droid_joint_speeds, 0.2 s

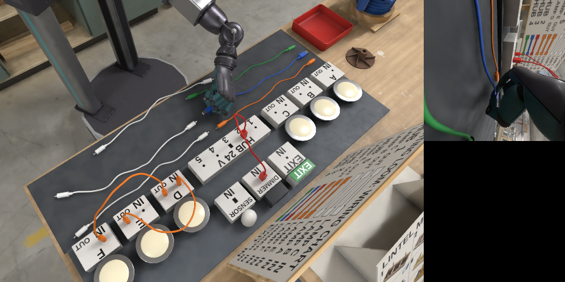R joints 7 66 84 -68 -61 38, 584 -246 15, -39 -68 -62, 87 -49 0, 0, tips 18 35 104, 19 60 103, 7 32 70, -7 29 65, -17 29 62. Torso joints 685. Base. Camera 833 -714 769, -22 44 -87, 88 47 1

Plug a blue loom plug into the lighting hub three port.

[0.10, 0.22, -0.065, 0.36, 0.11, -0.28, 1.00, 0.000, 0.000, 0.000, 0.000, 0.000, 0.000, 0.000, 0.000, 0.000, 0.000, 0.000, 0.000, 0.000, 0.000, 0.000, 0.000, 0.000, 0.000, 0.00]
